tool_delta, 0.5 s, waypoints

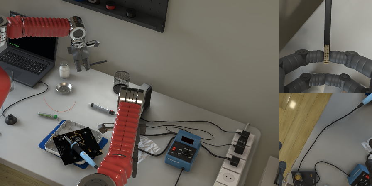R 55 1116 983, 0 100 0, -13 0 99, 126, tips 18 -74 147, 18 74 147, -18 74 147, -18 -74 147. L -143 1290 1639, 9 98 17, 32 13 -94, 2, tips 18 10 130, 18 -8 130, -18 -6 129, -18 5 129. Camera 1351, 6 65 75, 100 -9 0

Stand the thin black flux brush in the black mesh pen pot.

R500500499500500500500 L526521446503531513498t500493495i500512493m500510494r500491494
